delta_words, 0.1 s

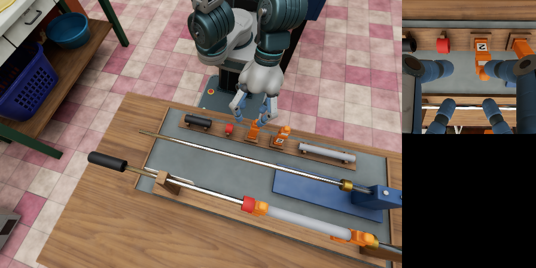R 108 516 300, -11 94 -31, 49 -22 -84, 63, tips 0 -41 157, 41 0 157, 0 41 158, -41 0 158. Base. Camera 681, -7 91 42, 100 7 0

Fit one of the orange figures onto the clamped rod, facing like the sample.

R right 10 down 17 near 1 tipleft 2 open 1t500500500i500500500m500500500r500500500 B500500500
